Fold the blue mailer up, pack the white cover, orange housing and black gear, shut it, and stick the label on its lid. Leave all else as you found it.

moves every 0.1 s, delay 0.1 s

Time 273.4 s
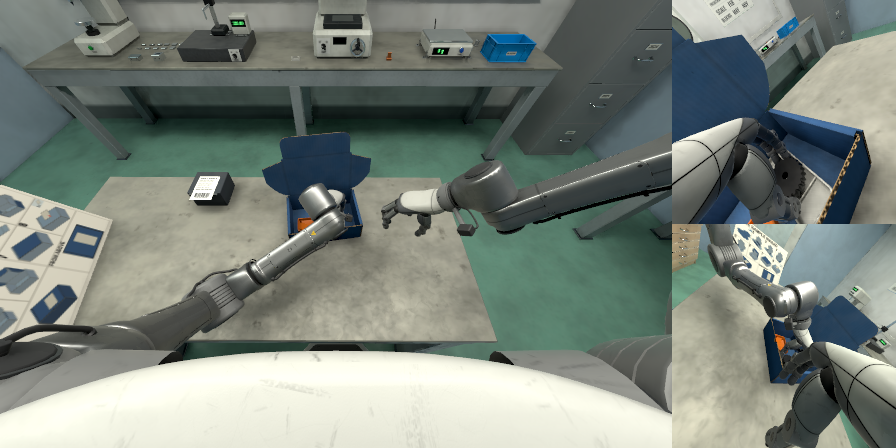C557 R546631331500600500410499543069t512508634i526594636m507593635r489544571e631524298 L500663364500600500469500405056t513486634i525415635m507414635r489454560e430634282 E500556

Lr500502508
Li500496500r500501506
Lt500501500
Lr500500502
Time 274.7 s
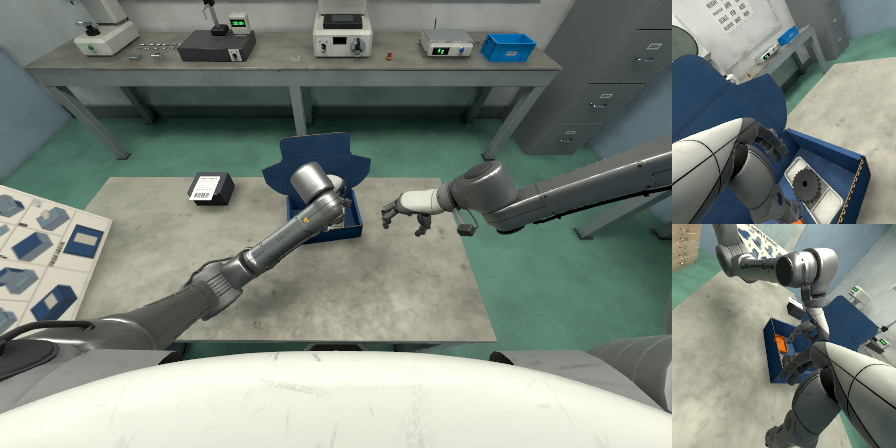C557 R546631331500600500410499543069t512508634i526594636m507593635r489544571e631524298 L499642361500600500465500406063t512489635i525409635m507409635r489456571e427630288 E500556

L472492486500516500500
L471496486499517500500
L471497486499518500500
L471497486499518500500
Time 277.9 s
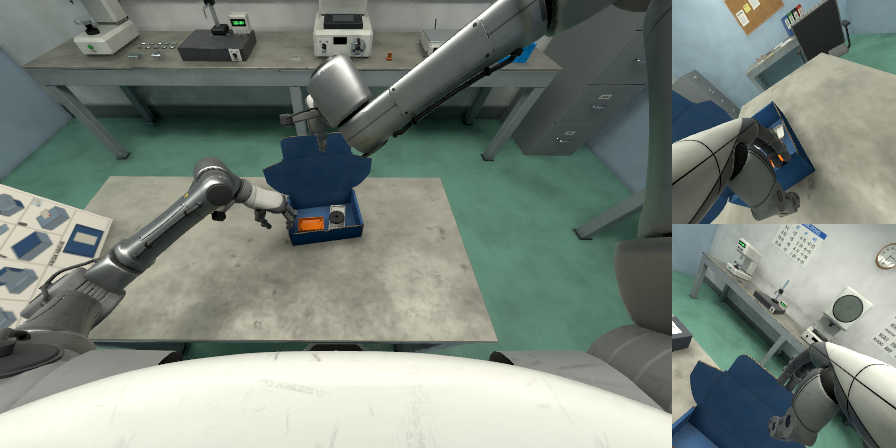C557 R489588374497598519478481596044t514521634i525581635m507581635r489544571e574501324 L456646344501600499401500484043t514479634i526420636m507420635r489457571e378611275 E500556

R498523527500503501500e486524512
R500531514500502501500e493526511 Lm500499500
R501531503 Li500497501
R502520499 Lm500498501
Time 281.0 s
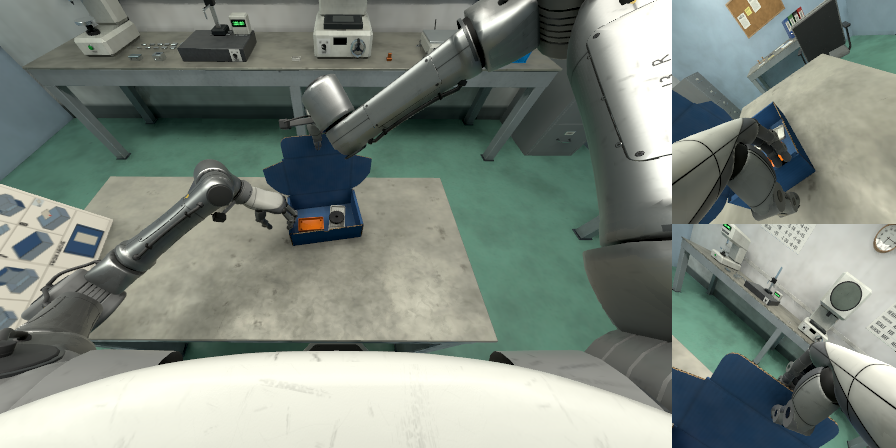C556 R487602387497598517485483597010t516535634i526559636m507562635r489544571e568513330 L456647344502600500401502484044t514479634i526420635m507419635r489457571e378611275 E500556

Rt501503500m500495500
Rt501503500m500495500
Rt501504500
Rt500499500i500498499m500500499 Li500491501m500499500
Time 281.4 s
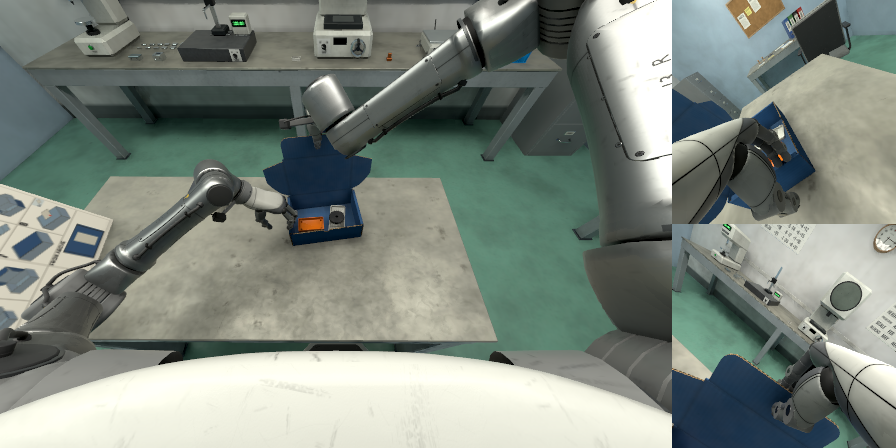C556 R487602387497598517485483597002t516538634i526555636m507556635r489544571e568513330 L456647344502600500401502484044t514479634i526420635m507419635r489457571e378611275 E500556

Rt501515495i497490496m499493496r500500499
Rt504531485i495483492m498486491r500500497 Li500490501
Rt506542477i493478489m498481488
Rt505540477r500500497
Rt505540478i493478489m496482489r500500497
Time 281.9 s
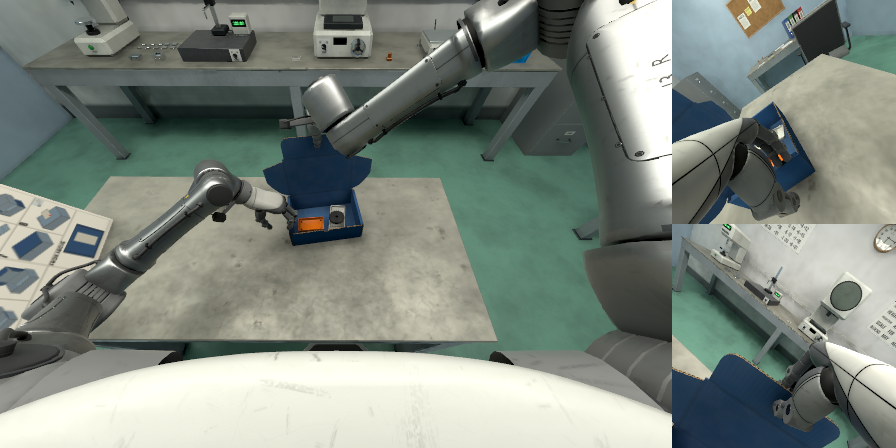C556 R487602387497598517485483597000t517541633i525553635m509554634r489544569e568513330 L456647344502600500401502484044t514479634i525420635m507419635r489457571e378611275 E500556

Rt505540478r500500497 Li501490501m500500501
Rt505540478m498481488r500500497
Rt505540478r500501497 L501507499
Rt505540478r500501497
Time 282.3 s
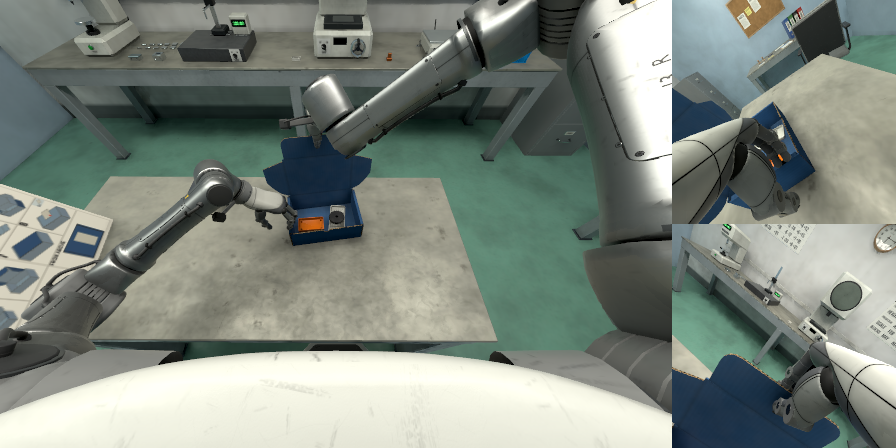C556 R487602387497598517485483597000t517541633i526553635m506554634r489544565e568513330 L456647344502600500401502484044t514479634i526420635m507419636r489457571e378611275 E500556

Rt505540478r500501497 Lm501499500
R501500499504500500500t505540478 Li500490501
R501500497511500501500t505540478r500501498
R502501495516500502500t505540478 Lm500499500
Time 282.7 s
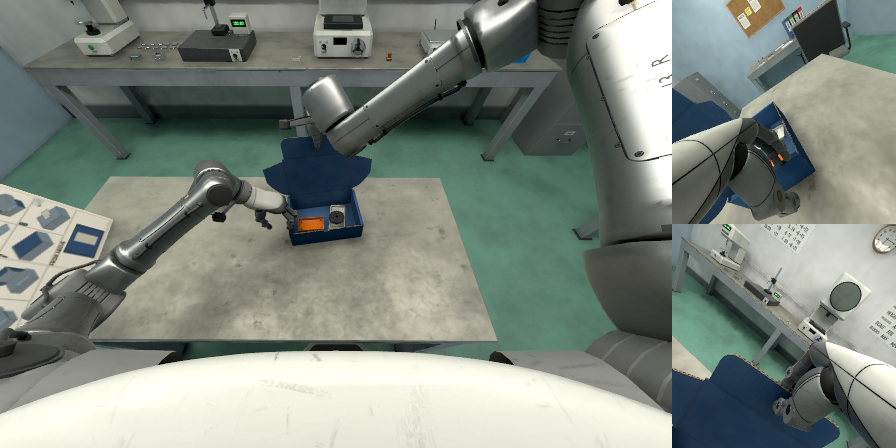C556 R487602387497598519485481597000t517540633i526553635m506554634r489545562e568514330 L456647344502600500401502484044t514479634i526419635m507419636r489457571e378611275 E500556

R502501494517499503500t505540478r500502499 Li500490501
R502502494517499503500t505541478e501519505
R502502494517500503500t505541478m498482489e498519505 Li501490501
R502503493518500503500t505541478e495520505
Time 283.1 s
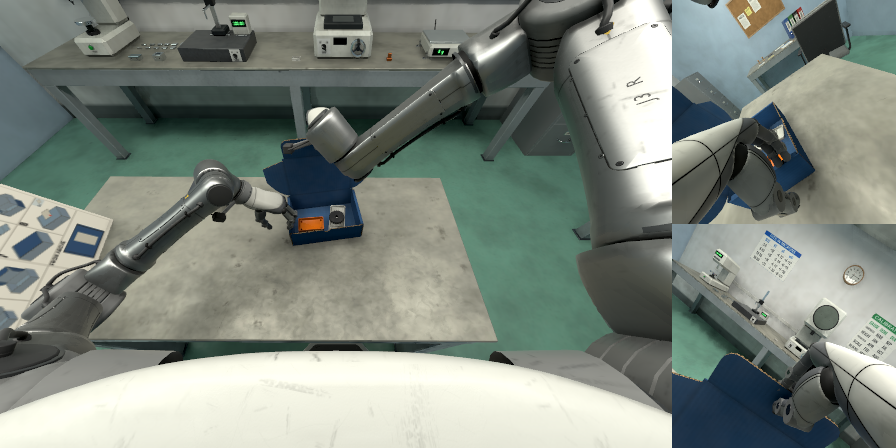C556 R487602385494591541485458590000t517540633i526553635m506553634r489547560e570521332 L456647344502600500401502484044t514479634i525419635m507419635r489457571e378611275 E500556

R502503493518500503500t505541477e494523505
R502504493518500503500t505541477e493525505 Lm499499500
R502505492518500503500t505541477e491526505
R503505492518500503500t505541477e495530505
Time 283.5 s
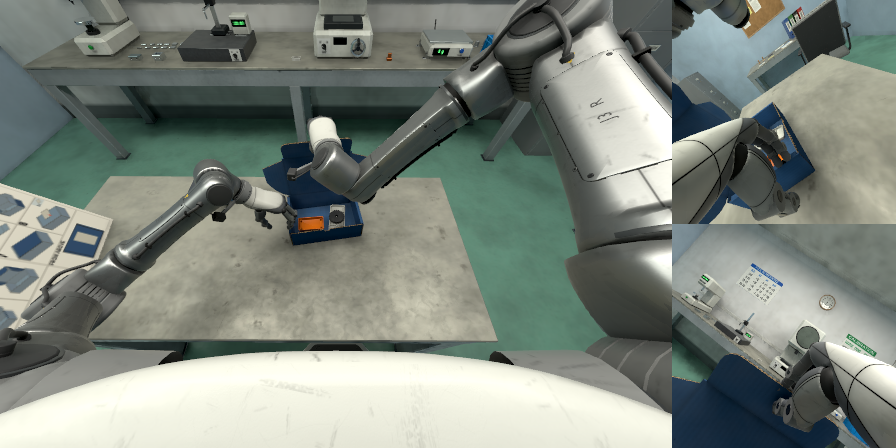C556 R487602383490578562488437577000t517540633i526553635m507553634r489547560e568529334 L456646345502600500401502484044t514479634i526419635m507419635r489457571e378611276 E500556

R503506492518499503500t505541477e499537504
R503508491519500503500t505541477e500544502 Le503502500
R503510490519500503500t505541477e500548500 Li501490502m501500500
R503512491517500503500t505540478m498482488e499548498
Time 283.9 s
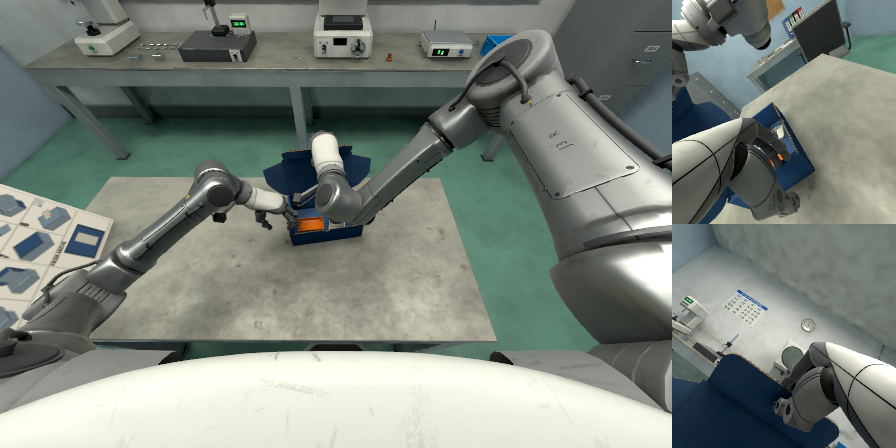C556 R488604380487559580490419558000t517540633i526553635m507553634r489547560e567544336 L456647345502600500401502484045t514479634i526419635m506419635r489457571e378611275 E500556

R503515491516500503500t505540478e500546496 Lm500501500
R503518491513500502500t504540478i492477488e500542495 Li501490501
R502520493510500501500t504539478m498481487e501540493 Li501490501
R502517496506500501500t504539478e502530494
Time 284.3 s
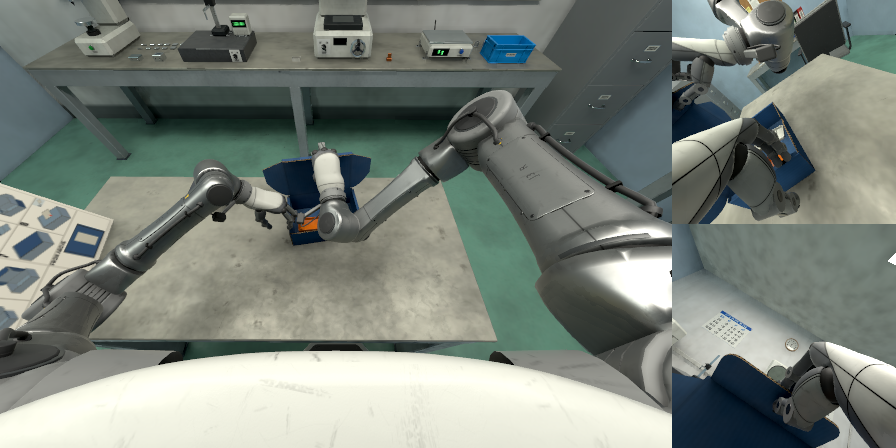C556 R488608376485539591494408539000t517542633i526554636m506554635r489547560e567561334 L456647345502600500401502484044t514479634i526419636m507419635r489457571e378611276 E500556

Rt504539478e502516496
R501505500t504539478m498481488
Rt504540478
Rt504540478 Li501490500
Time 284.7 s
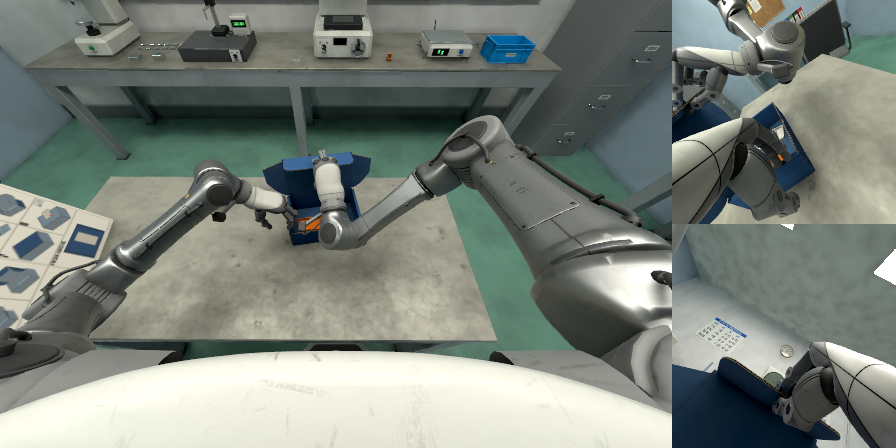C556 R488611375485534593495406533000t517541633i526554636m507554634r489547560e568569333 L456647345502600500401502484044t514479634i526419636m506419635r489457571e378611276 E500556

Rt503533484i494481491m499485491
R502506498498500499500t501513495i498493497m500494497
R502509495496500499500t500500499i500501500m501500500e504507498
R503510494495500499500t500500499m501501500e508512496
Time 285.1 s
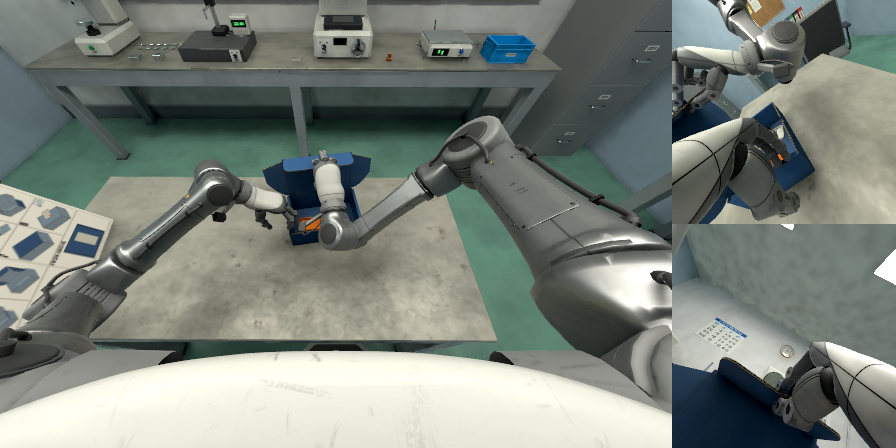C556 R488611375485534593495406533000t517540633i526554636m506554634r489547560e568570333 L456647345502600500401502484044t514479634i526419635m506419635r489457571e378611276 E500556

R502510493495500499500t500500499e510514495
R502510493496500499500t500499500i499499499m499499499e507512496
R502511492496500499500t500499500i499500499m499499498e507511496 Li501491502
R502514495496500499500t499496500i499504498m499504498r500499503e508518493
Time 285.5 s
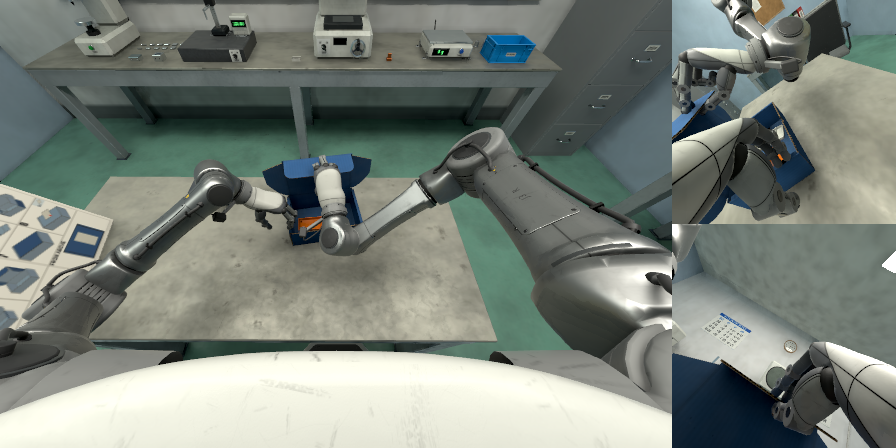C556 R489615371485539591494408539006t516537633i527559637m507560636r489547560e571574331 L456647345502600500401502484044t514479634i526419635m506419635r489457571e378611276 E500556

R502519498t499493500i500511498m499508498r500499505e508524490
R501522501t498489500i500516498m499511498r500499506e506526489
R501521504t498488500i499515496m499511498r500499506e502521491
R501519507t498490500i498515496m500510498r500499505e499513495
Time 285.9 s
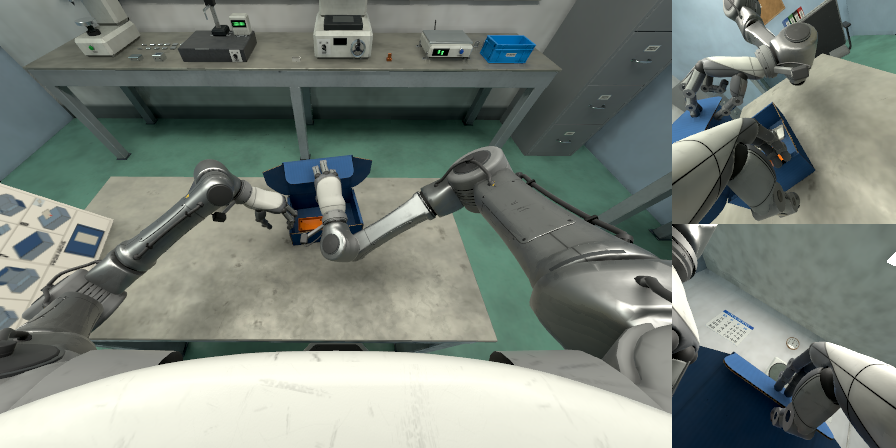C556 R489621370486542590493409541027t515529634i527572635m506574635r489546565e574583328 L456647345502600500401502484044t514479634i526419636m506419635r489457571e378611276 E500556

R500517509t499493500i498509499m500508498r500498504e496509497
R500512506t500497501i500502503m500502499r500498503e497506498
R501505502t500500501i501496503m500496499e499502499
R502494496t500502500i501493502m500494500e502496501
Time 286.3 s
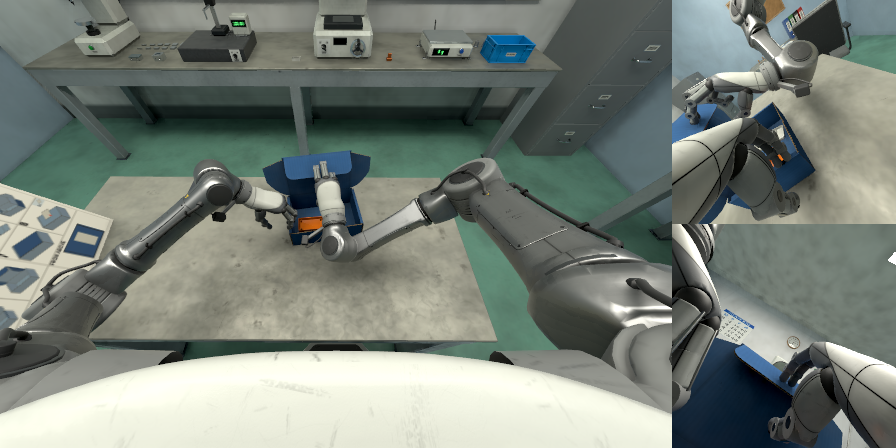C556 R489627373485541590493409541054t513519634i525587634m506590634r489544570e573587326 L456647345502600500401502484044t514479634i526419636m506419635r489457571e378611276 E500556

R503484492i501492501m500494501
R502478491i500493501m501495502e509494501 Li500491501
R502476492i500494500e512500498 L501506499
R503478489e513506495 L499493499499497501500
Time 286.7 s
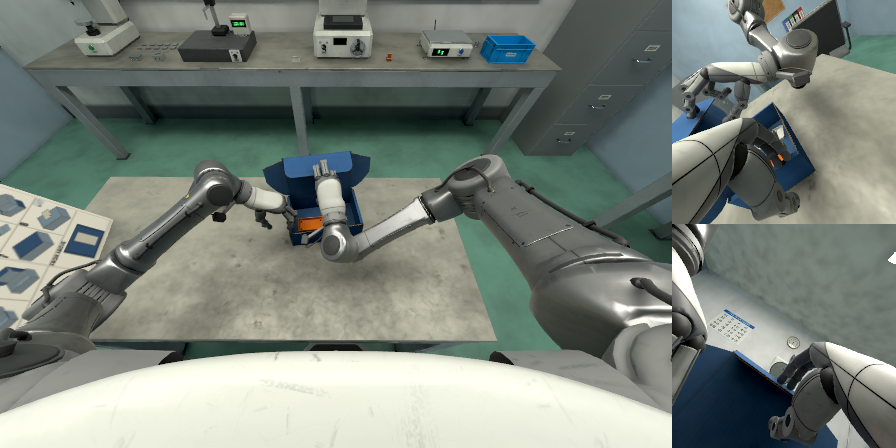C556 R489622370485542590493409542045t514521634i526581636m506583634r489543571e575585326 L456647345502600500401502484044t514479634i526419636m506419635r489457571e378611275 E500556

R504482484i500497499e513510493 L495479500499493498500
R504485479e511514491 L492476501498488495500i500501500
R507488476500500501500i500499499e513515489 L490483500497486493500i500507499
R519495484495497503500i500501500e529504489 L489490500497485492500i500508499
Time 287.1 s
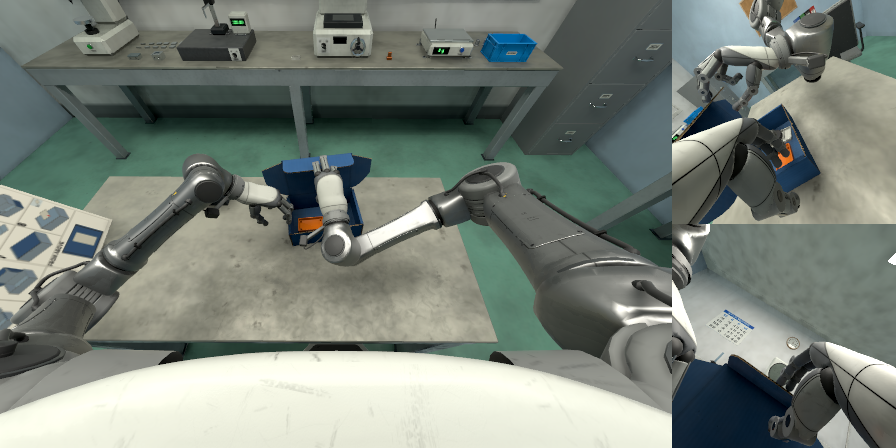C557 R490613363485543589493410542042t514521634i526578635m507581635r489543571e581588323 L454640344506600498404505474048t514479634i526411637m506419635r489457571e376610272 E500556

R534501495489493505500i500503500e549488489 L488493501498484492500
R543504501486491506500i500503500e559476487 L490493502498484492500
R544504502485490506500e560470483 L490493502497484492500
R542504501485490506500i500501500e558465480 L489493501497484492500
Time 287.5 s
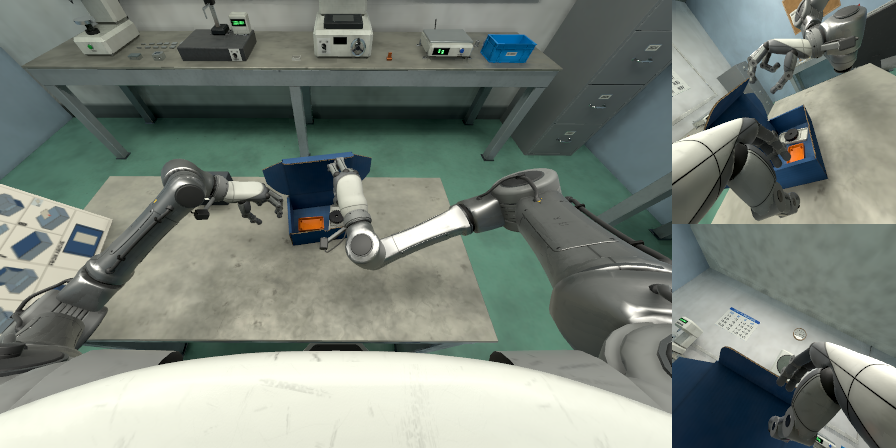C557 R502613359475553581494416554043t514521634i526580635m507581635r489543571e599585318 L449637345519598497413516452044t514479634i526419636m506419635r489457571e374612264 E500556

R541504501485491506500e554463477 L488494500497484492500
R542504501485491506500e551462472 L488493500498484492500
R542505502485491506500e547462469 L489494500498485491500
R542505502484490507500e540464467 L490494500497485491500
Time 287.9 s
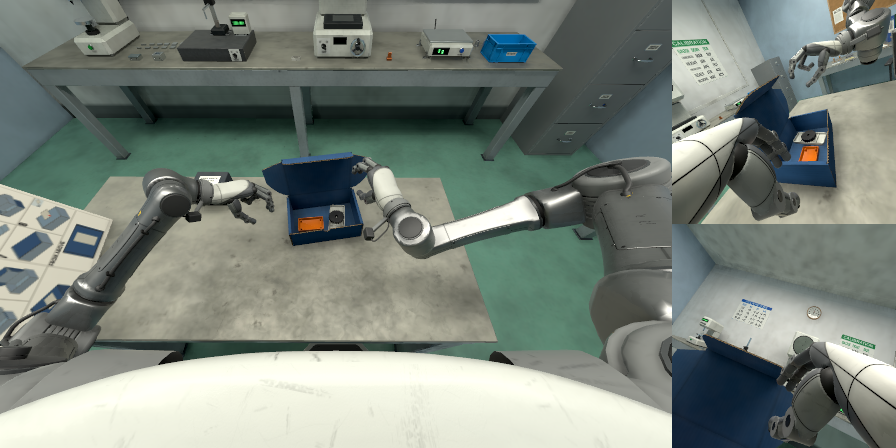C557 R519616360460567563492429570044t514521634i526580635m507581635r489543571e623570308 L444634346532595499430523432044t514479634i526419636m506419635r489457571e373615255 E500556

R540505503484491507500e536468466 L489494501497484492500
R535505508484492507500e527483468 L489494502497484492500
R527506514484494508500e520499472 L490494504497485491500
R519507520484496509500e511514480 L491496506495486491500
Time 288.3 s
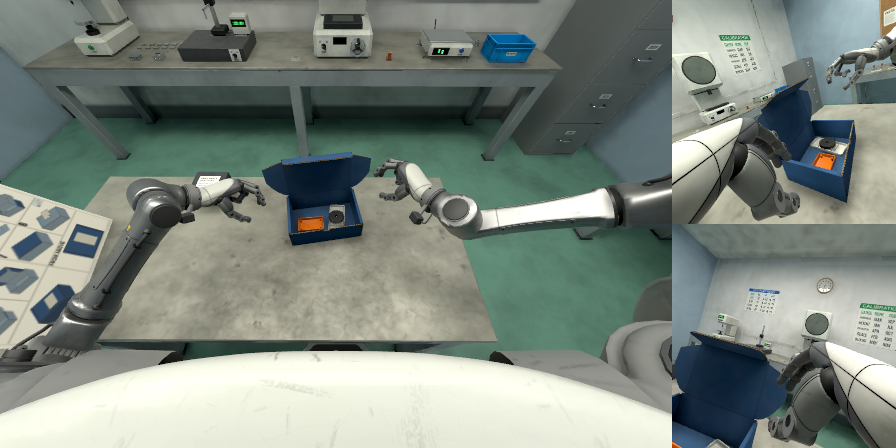C557 R534619361446574540489447584044t514521634i526580635m507581635r489543571e638558294 L440631347544590504451527417044t514479634i526419636m506419635r489457571e375619247 E500556

R511507526485498510500e503525489 L492497510494486490500
R505508529485500511500e497533495 L492498514494486490500
R503507529485501511500e492536499 L494499516494488489500
R502506529485501511500 L495499517493488489500
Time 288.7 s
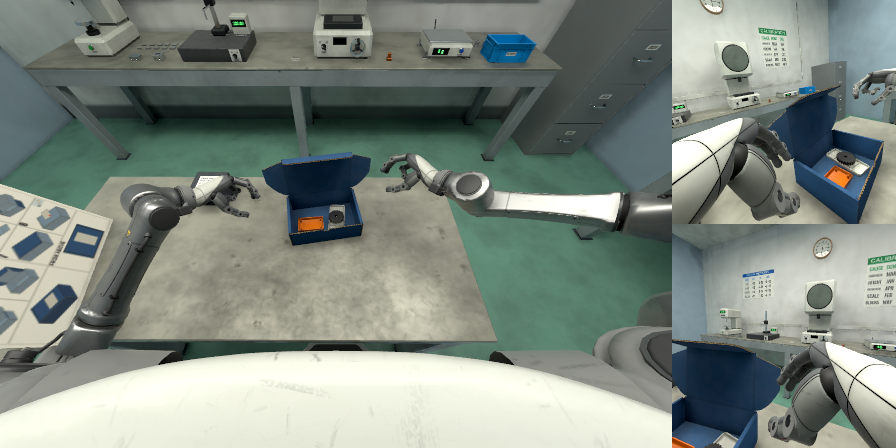C557 R539622371433572520492467594044t514521634i526580635m507581635r489543571e640567288 L437629352556582507474525407044t514479634i526419636m506419635r489457571e380624245 E500556

R502507529486501511500 L496499518493488489500
R501507529486501511500 L496499518493488489500
R502508528485501511500e483508519 L496499518493488489500
R502507528485501511500e483498523 L495500518493488489500
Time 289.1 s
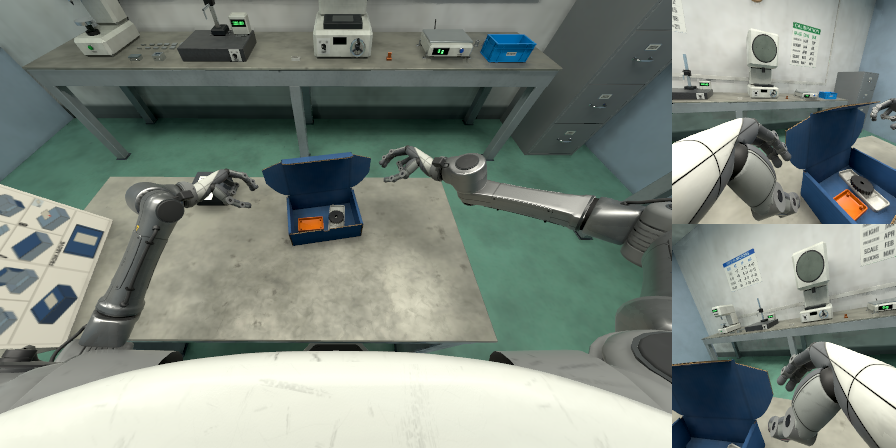C557 R540625383422562504496488599044t514521634i526580635m507581635r489543571e634577291 L435628360568572509495517402044t514479634i526419636m506419635r489457571e385628249 E500556

R501507527486502510500 L496500518493488489500
R500504518491502505500 L496499517493488489500
R500501506497501501500 L496499517493488489500
R501499499 L496499517493488489500
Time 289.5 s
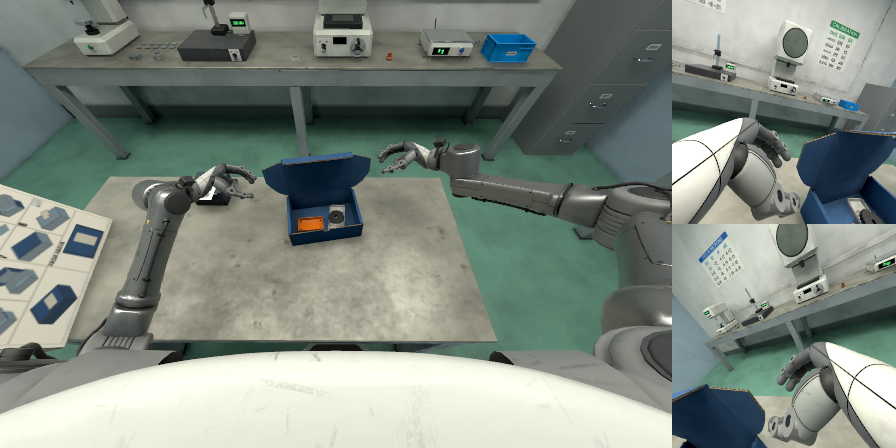C557 R540628393414550494497508600044t514521634i526580635m507581635r489543571e628576299 L434628368578561514514505401044t514479634i526419636m506419635r489457571e392631253 E500556

L497499516493488489500
L498500510495492493500
hold
hold
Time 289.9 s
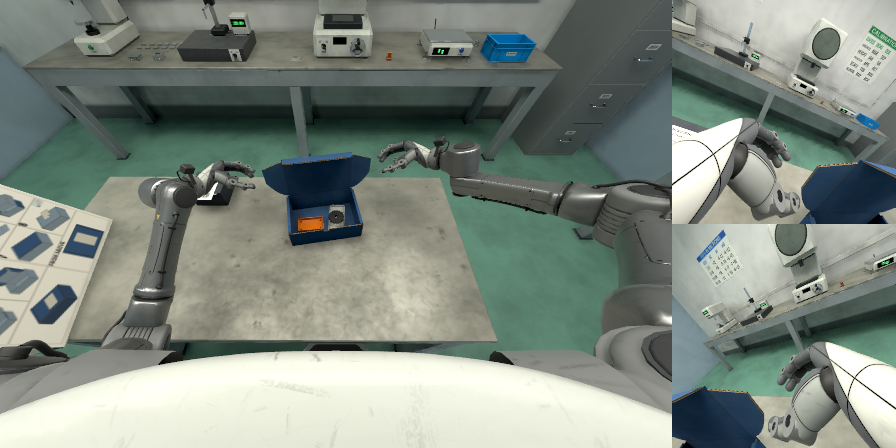C557 R540628393414551494498508600044t514521634i526580635m507581635r489543571e628576300 L432628376583551521529492405044t514479634i526419636m506419635r489457571e398633257 E500556

hold
L500499499
hold
R499499499
R499499498 L500498499
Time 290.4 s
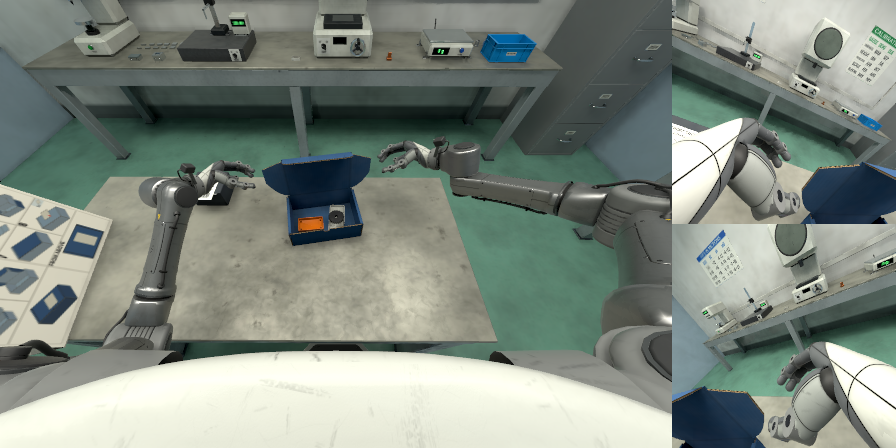C557 R540628393414551494498508600044t514521634i526580635m507581635r489543571e628576300 L433628376583551522530492405044t514479634i526419636m506419635r489457571e398633257 E500556

L500498499
hold
hold
R489499497501501500500 L510499500
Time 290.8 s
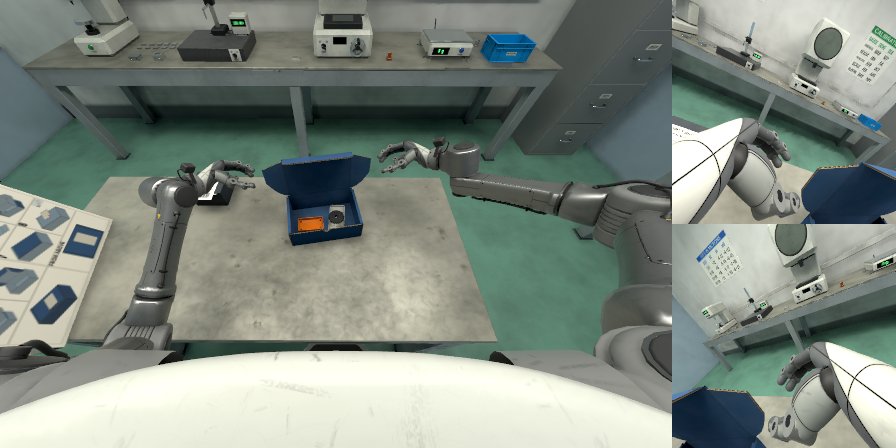C557 R540628393414551494498508600044t514521634i526580635m507581635r489543571e628576300 L433627376583551522530492405044t514479634i526419636m506419635r489457571e398633258 E500556

R479498495 L520499501501499500500
R474498495500501500500 L524499502501498500500
R474498495500501500500 L524499502501498500500
R475499495501502500500 L523499501501498500500
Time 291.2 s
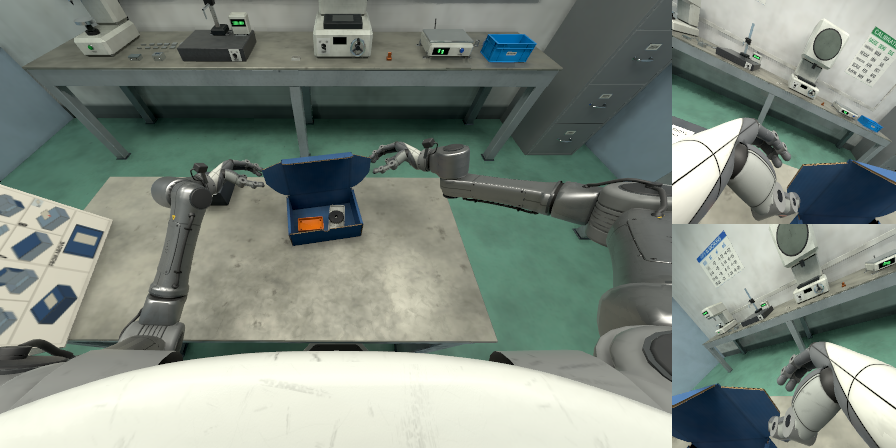C557 R531627392414551496499507600044t514521634i526580635m507581635r489543571e626577301 L441627377583551524531493405044t514479634i526419636m506419635r489457571e403635258 E500556

R477499495 L521499501
R486499496 L514499500500499500500
hold
hold
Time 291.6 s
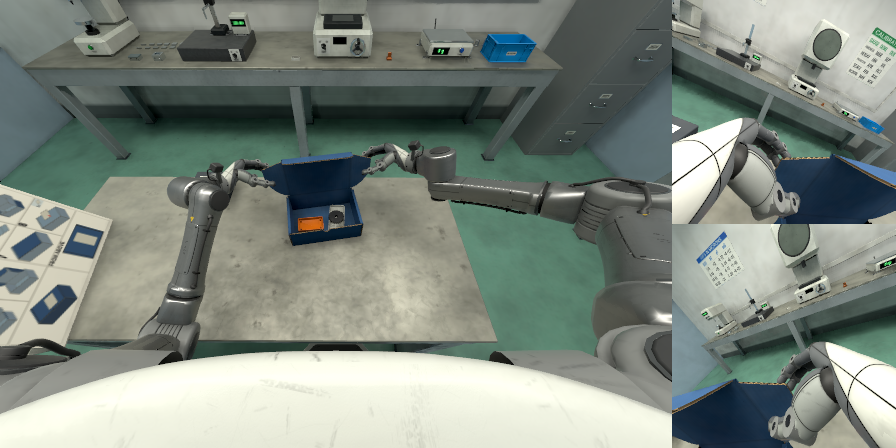C557 R524627391414551497501507600044t514521634i526580635m507581635r489543571e623578304 L448628378582551525533493406044t514479634i526419636m506419635r489457571e410638260 E500556

hold
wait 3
L499500499
hold
hold
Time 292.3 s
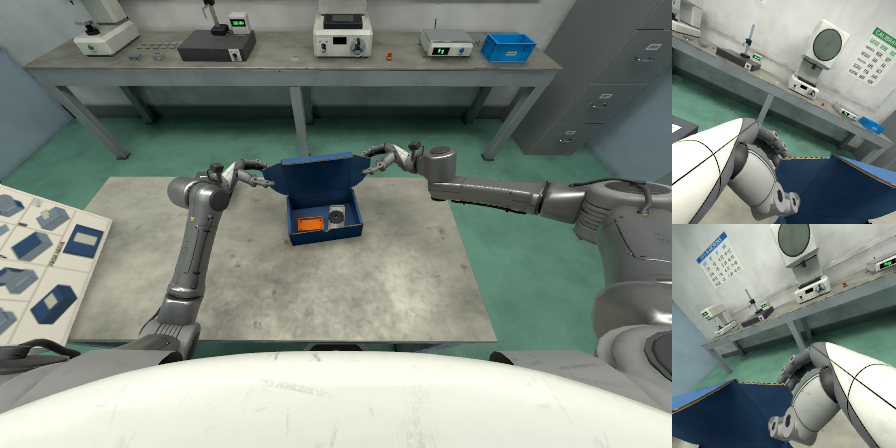C557 R524627391414551497501507600044t514521634i526580635m507581635r489543571e623578304 L448628378582551525533493406044t514479634i526419636m506419635r489457571e410638260 E500556

hold
Rt500503500i500497500m500497500 Lt501497500i500504500m500503500
Rt501505500i500495500m500495500 Lt501495500i500506500m500505500
Rm500495500 Li500506500
Rt501504500i500496500m500495500 Lt501495500i500506500m500505500
Rt500503500i500496500m500495500 Lt501496500i500506500m500505500
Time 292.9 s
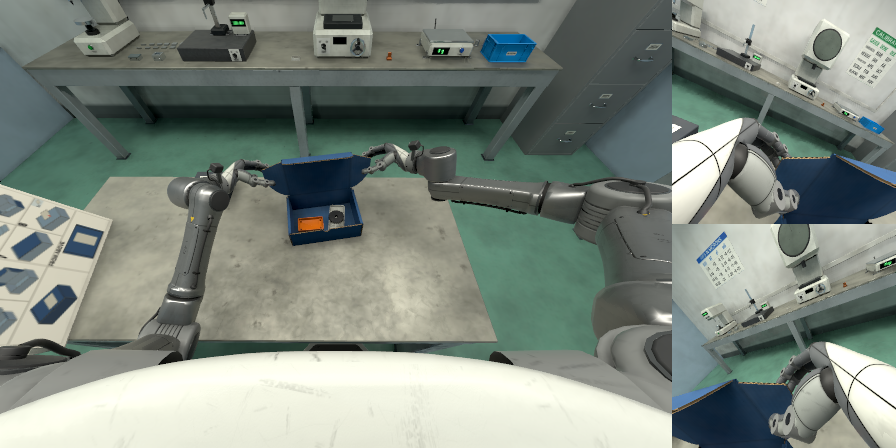C557 R524627391414551497501507600035t514525634i526576635m507576635r489543571e623578304 L448628378582551525533493406035t514475634i526424636m506424635r489457571e410638259 E500556

Rt500503500i500496500m500495500 Lt501496500i500506500m500505500
Rt500503500i500496500m500495500 Lt501495500i500506500m500505500
Rt501503500i500496500m500495500 Lt501495500i500506500m500505500
Rt501504500i500496500m500495500 Lt501496500i500506500m500505500
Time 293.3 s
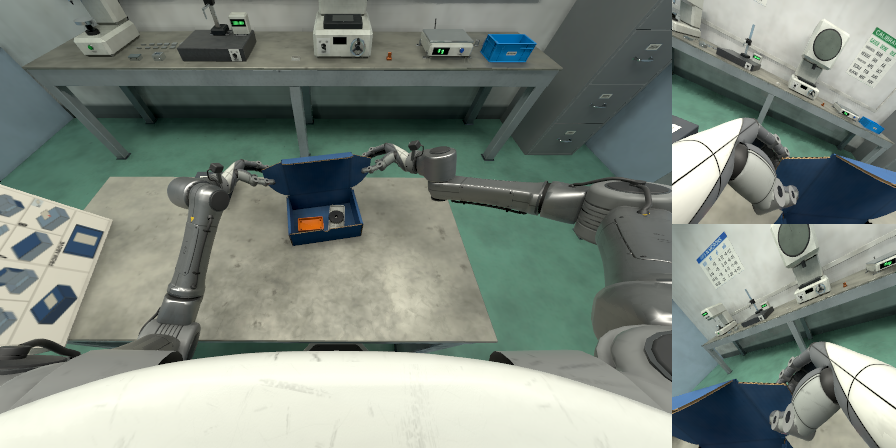C557 R524627391414551497501507600027t515528634i526572635m507570635r489543571e623578304 L448628378582551525533493406024t515471634i526431636m506430635r489457571e410638259 E500556

Ri500495500m500495500 Lt501495500i500506500m500505500
Rt501504500i500495500m500495500 Lt501496500i500506500m500505500
Rt501504500i500495500m500495500 Lt501495500i500506500m500505500
Ri500495500m500495500 Lt501495500i500507500m500505500
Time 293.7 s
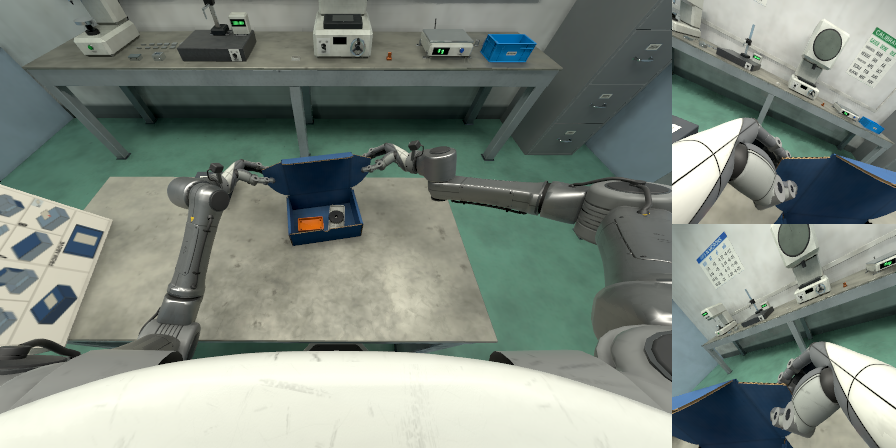C557 R524627391414551497501507600017t516532634i526566635m507564635r489543571e623578304 L448628378582551525533493406011t516465634i526439636m506436635r489457571e410638259 E500556

Rt501504500i500495500m500495500 Lt501495500m500505500
Ri500495500m500495500 Lt501495500m500505500
Rt501504500i500495500m500495500 Lt501495500i499502499m500505500
Rt501504501i500495500 Lt501491497i498507498m500504498r500500499
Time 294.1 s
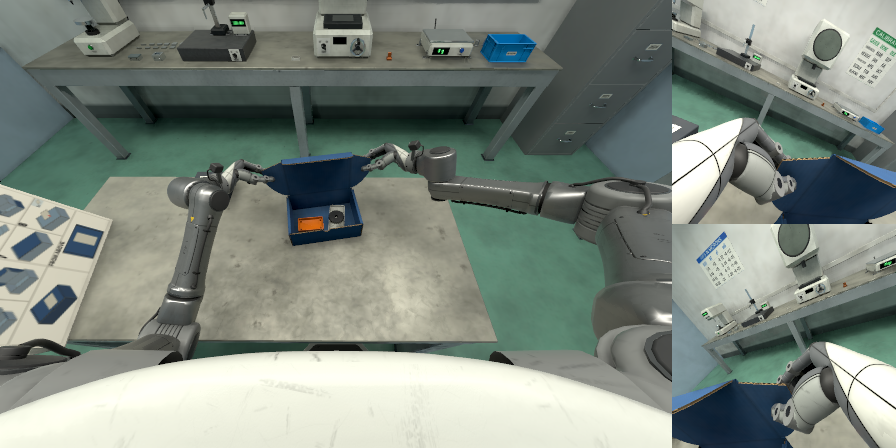C557 R524627391414551497501507600006t516537634i526560635m507558636r489543571e623578303 L448628378582551525533493406001t517460635i526444636m506442636r489457571e410638259 E500556

Rm500500499 Lt503474489i496515494m499511493r500500497
Rt500507498i499496499m499495498 Lt505460477i494521490m499517488
Rt502523490i497490495m498487493r500501497 Lt506457475i492523489m499518488r500500497
R499499499t505537480i495482491m498479488r500500497 Lt506456474i491523488m499520488r500500497
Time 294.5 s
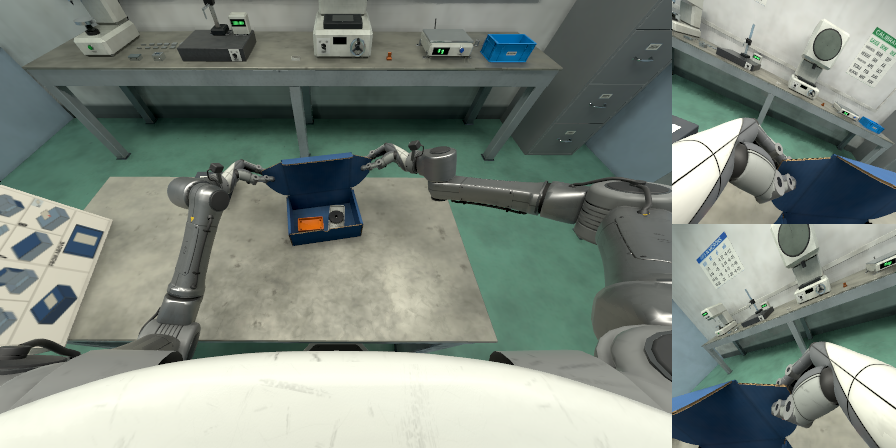C557 R524627391414551497501507600001t517539635i526556636m507557636r489543571e623578303 L448628378582551525533493406000t517458634i527446636m506444635r489457569e410638259 E500556

Rt505540476i494481489m498478486r500500497 Lt506457475i492524487r500500497
Rt505540477i495480490m499477486r500500497 Lt506457475m499519488r500500497
Rt505539477i496479489r500500497 Lt506457475r500499497
Rt505539478i494480490r500500497 Lt506457475r500499497
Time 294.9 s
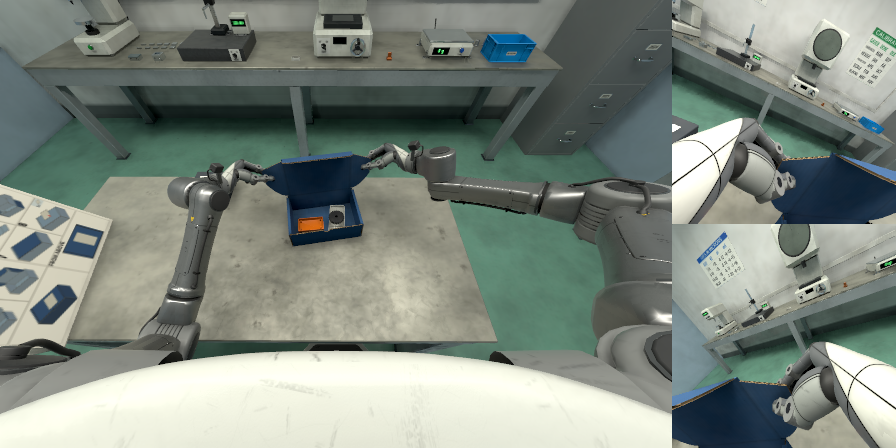C557 R524627391414551497501506600000t517542633i525554635m507555635r489544568e623578304 L448628378582551525533493406000t517458634i526446636m507444635r489457565e410638259 E500556

Rt505540478r500501497 Lt506457475r500499497
Rt504540478r500501497 Lt506457475
Rt504540477r500501497 Lt506457475r500499498
R500499497500505500500t504540477r500501497 L500499498500496500500t506457475
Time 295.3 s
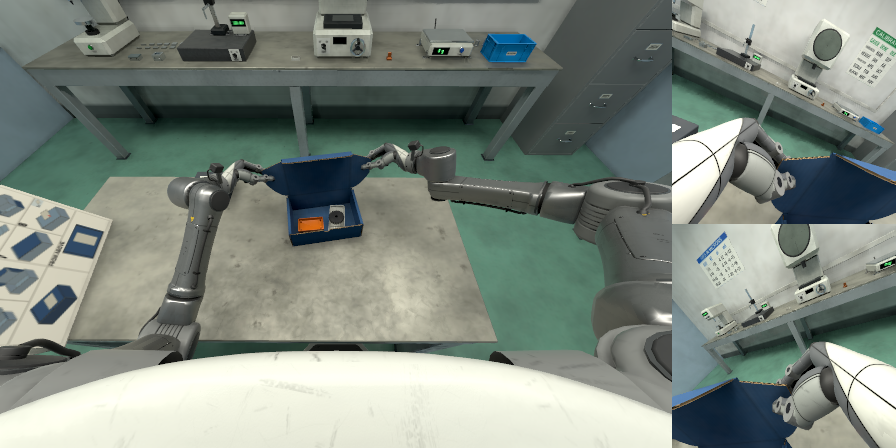C557 R524627391414551497501506600000t517542633i526554635m507554635r489544563e623578303 L448628378582551525533493406000t517458634i526446636m507444635r489455562e410638259 E500556

R499499495500512499500t504540477e503511492 L501499496500488501500t506457475r500498499
R500498493500517499500t504540477i494481490r500501499e502517489 L502498493500483501500t505457475
R500499492500518499500t504540477r500501499e499523488 L503498493500481501500t505457475e527509488
R499499493501519499500t504540477e495527489 L503499493500481501500t505457475i492524488m498519488e517506489
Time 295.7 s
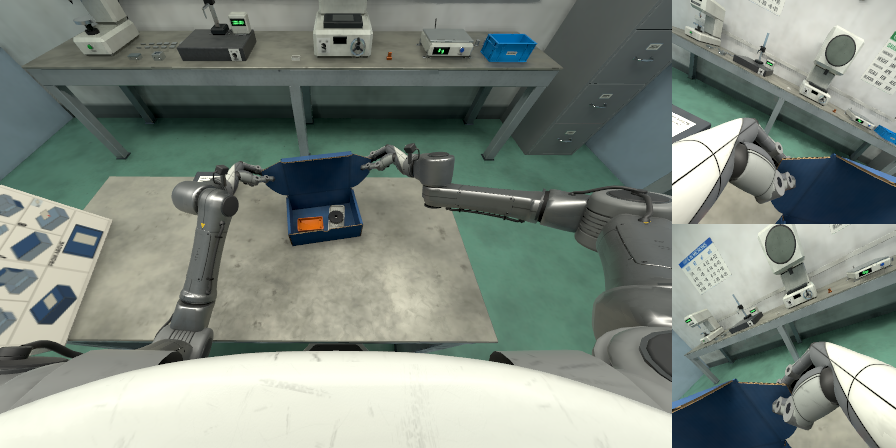C557 R524627390415552510516506599000t517542633i526554635m507555636r489545561e625581300 L448628377577552537547493412000t517458634i526446636m507444635r489453560e419641256 E500556

R497500492500519499500t504540478m497477485e492528491 L503500492500481501500t505457475e516506490
R497499491500519499500t504539478e488532490 L504499492500481501500t505457475e517505492
R497498489500519500500t504539478m497476484e484533491 L505499491500481501500t505457475e517503494
R496498488501519500500t504539478e479534493 L507499490500481501500t505457475e517503495
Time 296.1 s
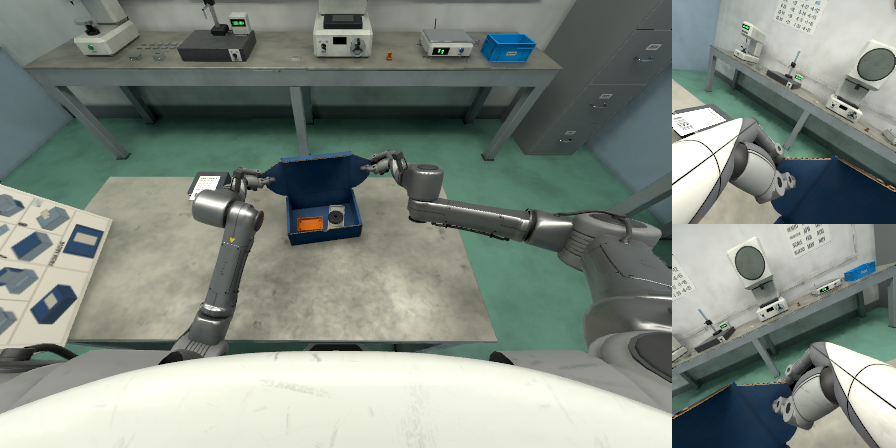C557 R524627388422554533542505591000t517542633i525554635m507555636r489546560e622593296 L449627375563553557570494428000t517458634i526446636m506444635r489453560e426644251 E500556

R493498486501519499500t504539478e473538493 L510499489500481501500t505457475e516502498
R490498485500519499500t503539477 L512499489500482501500t505457475e516502500
R487498484500517500500t503539478 L515499489500484501500t505457475i492524488e517501503
R484498484500514500500t503539478 L518499490500487501500t505457475e514500506
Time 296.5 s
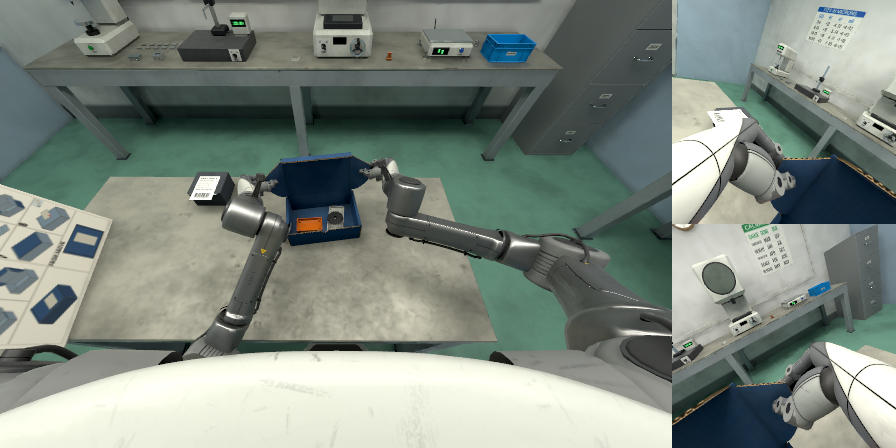C557 R523627383435555553566504575000t517542633i525554635m507556636r489546560e613607293 L451627371544554572587495451000t517458634i526446636m506444635r489453560e432645250 E500556

R481498486500510500500t503539478 L520499493500491501500t505458475e508499509
R483498490500506500500t503539478 L517499496500495500500t505457475i491525487m499518489e503498509
R489499495t503539478m497479486 L510500498t505457475m499517490e501499506
Rt503540477 Lt505457475i491526487m499516491e500499504
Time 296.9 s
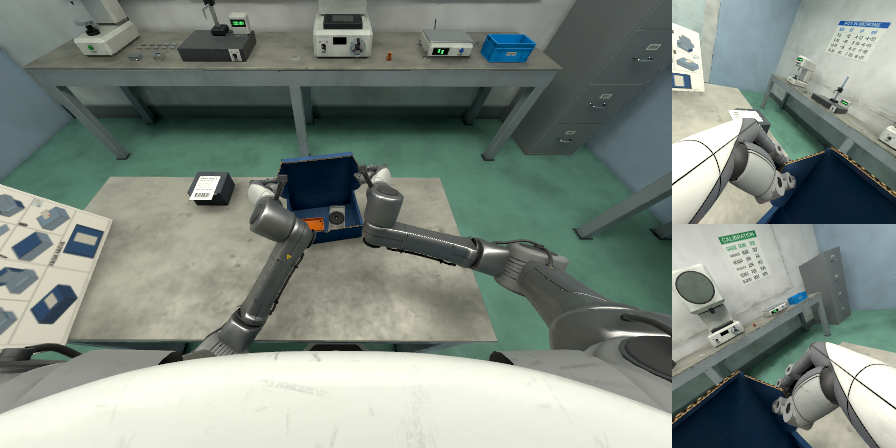C557 R519626378446555563577503563000t517541633i525555635m507553635r489546560e603614294 L457626368531555578594497466000t517458634i527445636m506446634r489453560e436645252 E500556

Rt503540477 Lt505457475
Rt503540477 L504500500500502500500t505457475
Rt503540477m497479486 Lt505457474
Rt503540477 Lt505457474
R493499497t501522491i497489495m499489494 L505500500499503500500t502476490i495514494m500508495
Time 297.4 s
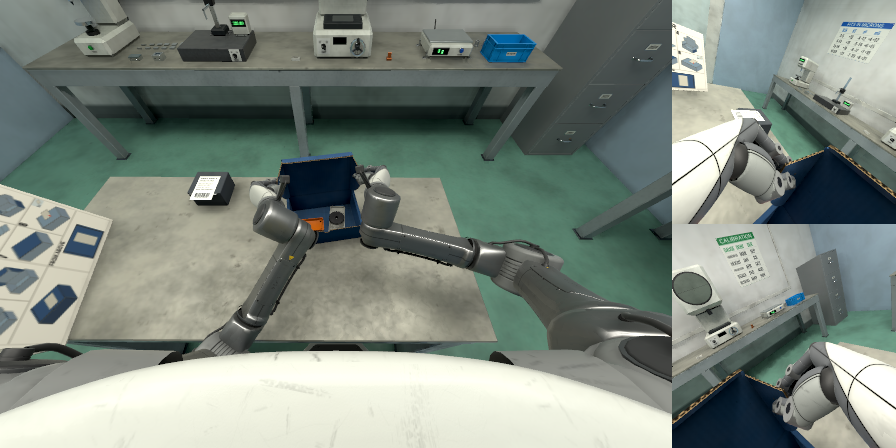C557 R518627378447555564578503562000t517541633i525555635m507554635r489546560e602615294 L457627368530555578594497467000t517458634i527444636m506446634r489453560e437645252 E500556

R491499495500496501500t500499500i500499500m500499500 L508499499499504500500t500500501i500499500m500501500e492499506
R490498493499495501500i500501500m499500500 L511499497499505499500t500501500m499500500e489498506
R489498492499494500500m498500500 L512499496499506499500m499500500
R490498492499494500500t500501499i500499499m499500499 L512498495498507499500t500500499i500502499m500500499
